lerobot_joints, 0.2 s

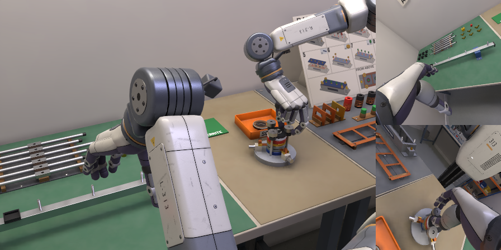R joints 110 18 -121 79 -38 97 47, 485 -107 94, 1 -1 -100, -100 -2 -1, 26, tips 14 26 125, 24 67 126, 6 67 125, -10 42 57, -22 41 52. L joints 23 79 16 115 81 -97 22, 438 445 241, 0 0 -100, -100 0 0, 96, tips 15 12 123, 21 -106 124, 4 -106 125, -13 -107 122, -28 -104 102. Torso joints 628. Base. Camera -8 771 665, 61 -62 -50, -72 -70 -1
{"right_j1.pos": 110.5, "right_j2.pos": 18.2, "right_j3.pos": -120.8, "right_j4.pos": 78.7, "right_j5.pos": -38.0, "right_j6.pos": 97.0, "right_j7.pos": 47.2, "right_grip.pos": 28, "right_thumb_x.pos": 14.3, "right_thumb_y.pos": 25.6, "right_thumb_z.pos": 124.7, "right_index_x.pos": 23.7, "right_index_y.pos": 67.4, "right_index_z.pos": 125.8, "right_middle_x.pos": 5.7, "right_middle_y.pos": 66.6, "right_middle_z.pos": 125.1, "right_ring_x.pos": -9.9, "right_ring_y.pos": 41.9, "right_ring_z.pos": 56.9, "right_little_x.pos": -21.9, "right_little_y.pos": 41.2, "right_little_z.pos": 51.7, "left_j1.pos": 23.3, "left_j2.pos": 78.5, "left_j3.pos": 16.2, "left_j4.pos": 115.1, "left_j5.pos": 80.8, "left_j6.pos": -96.7, "left_j7.pos": 21.6, "left_grip.pos": 100, "left_thumb_x.pos": 15.0, "left_thumb_y.pos": 12.0, "left_thumb_z.pos": 123.1, "left_index_x.pos": 21.1, "left_index_y.pos": -105.7, "left_index_z.pos": 124.2, "left_middle_x.pos": 4.0, "left_middle_y.pos": -106.2, "left_middle_z.pos": 125.3, "left_ring_x.pos": -12.5, "left_ring_y.pos": -106.9, "left_ring_z.pos": 121.5, "left_little_x.pos": -28.1, "left_little_y.pos": -104.4, "left_little_z.pos": 102.2, "t1.pos": 627.7, "forward.pos": 0.0, "left.pos": 0.0, "turn_left.pos": 0.0}

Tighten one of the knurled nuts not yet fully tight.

{"right_j1.pos": 110.5, "right_j2.pos": 18.1, "right_j3.pos": -120.8, "right_j4.pos": 78.6, "right_j5.pos": -38.0, "right_j6.pos": 97.0, "right_j7.pos": 47.2, "right_grip.pos": 31, "right_thumb_x.pos": 15.3, "right_thumb_y.pos": 24.2, "right_thumb_z.pos": 124.2, "right_index_x.pos": 23.8, "right_index_y.pos": 69.2, "right_index_z.pos": 125.9, "right_middle_x.pos": 5.7, "right_middle_y.pos": 69.0, "right_middle_z.pos": 125.1, "right_ring_x.pos": -9.9, "right_ring_y.pos": 41.1, "right_ring_z.pos": 61.8, "right_little_x.pos": -21.3, "right_little_y.pos": 40.2, "right_little_z.pos": 56.3, "left_j1.pos": 23.3, "left_j2.pos": 78.5, "left_j3.pos": 16.2, "left_j4.pos": 115.1, "left_j5.pos": 80.8, "left_j6.pos": -96.7, "left_j7.pos": 21.6, "left_grip.pos": 100, "left_thumb_x.pos": 15.0, "left_thumb_y.pos": 12.0, "left_thumb_z.pos": 123.1, "left_index_x.pos": 21.1, "left_index_y.pos": -105.6, "left_index_z.pos": 124.2, "left_middle_x.pos": 3.9, "left_middle_y.pos": -106.2, "left_middle_z.pos": 125.3, "left_ring_x.pos": -12.6, "left_ring_y.pos": -106.9, "left_ring_z.pos": 121.5, "left_little_x.pos": -28.2, "left_little_y.pos": -104.4, "left_little_z.pos": 102.2, "t1.pos": 627.7, "forward.pos": -0.1, "left.pos": -0.1, "turn_left.pos": 0.0}
